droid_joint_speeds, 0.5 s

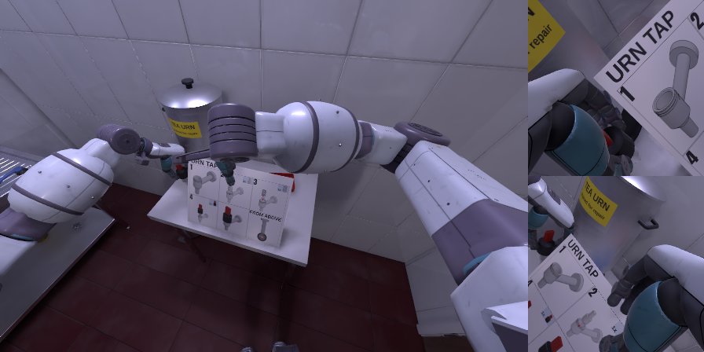R joints 86 29 -75 133 42 -104 85, 522 48 334, 5 2 -100, 99 10 6, 41, tips 21 27 153, 33 89 155, 9 88 154. L joints 52 52 -38 102 70 -67 -12, 695 271 186, -1 1 -100, -72 69 1, 32, tips 23 -32 153, 34 -84 154, 8 -84 154. Torso joints 543. Base. Camera 140 -10 721, 67 -8 -74, -12 -99 0

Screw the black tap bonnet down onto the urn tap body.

[0.00, 0.00, 0.00, 0.00, 0.00, 0.00, 0.00, 0.65, 0.000, 0.000, 0.000, 0.000, 0.000, 0.000, 0.000, 0.000, 0.000, -0.02, 0.01, 0.01, 0.04, -0.08, 0.01, 0.14, 0.72, 0.000, 0.044, 0.010, 0.002, -0.019, 0.004, -0.001, -0.022, 0.006, 0.000, 0.000, 0.000, 0.000]
